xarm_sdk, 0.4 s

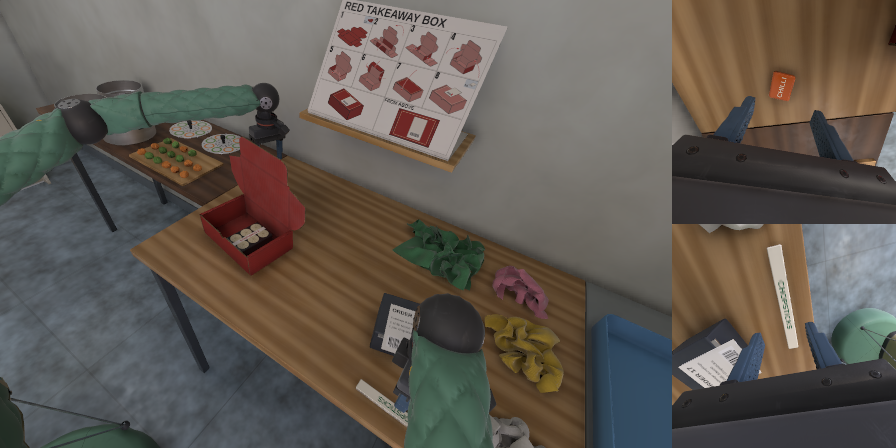R 669 -564 909, 0 0 -100, -99 -15 0, 52. L 997 208 909, 0 0 -100, -98 21 0, 70. Base. Camera 394 -572 1475, 60 45 -66, 66 -75 8
right.set_servo_cartesian([669.4, -564.5, 908.6, 179.8, 0.3, -81.6])
right.set_gripper_position(402)
left.set_servo_cartesian([997.0, 208.4, 908.9, 179.9, -0.3, -102.0])
left.set_gripper_position(539)
base.move(0.0, 0.0, 0.0)

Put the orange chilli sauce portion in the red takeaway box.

right.set_servo_cartesian([668.5, -574.8, 908.6, 179.7, -0.1, -83.0])
left.set_servo_cartesian([997.3, 209.0, 908.4, 179.9, -0.4, -102.0])
